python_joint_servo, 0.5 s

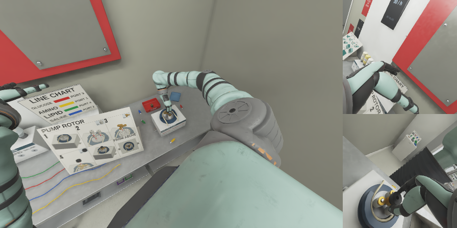R joints 50 56 -63 63 146 -125 -101, 401 -377 155, 1 2 -100, -92 39 0, 21, tips 12 16 104, 13 63 105, 6 36 62. L joints 43 14 -21 125 32 -104 147, 507 46 522, 63 -75 -22, -75 -65 8, 81, tips 13 10 103, 18 -89 104, 3 -89 105. Torso joints 449. Base. Head -45 52. Camera 47 -55 724, 44 -44 -79, -71 -71 0
right.servo_j([0.866, 0.983, -1.094, 1.097, 2.556, -2.177, -1.764])
right.gripper.move(0.021)
right.move_thumb(0.012, 0.016, 0.104)
right.move_index(0.013, 0.063, 0.105)
right.move_middle(0.006, 0.036, 0.062)
left.servo_j([0.749, 0.240, -0.358, 2.190, 0.558, -1.809, 2.566])
left.gripper.move(0.081)
left.move_thumb(0.013, 0.010, 0.103)
left.move_index(0.018, -0.089, 0.104)
left.move_middle(0.003, -0.089, 0.105)
torso.move(0.449)
base.move(0.000, 0.000, 0.000)
head.move(-0.784, 0.903)

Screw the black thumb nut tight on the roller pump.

right.servo_j([0.889, 0.953, -1.158, 1.362, 2.249, -2.435, -2.216])
right.move_thumb(0.011, 0.015, 0.104)
right.move_middle(0.006, 0.037, 0.062)
left.servo_j([0.750, 0.239, -0.358, 2.190, 0.559, -1.811, 2.567])
head.move(-0.782, 0.901)
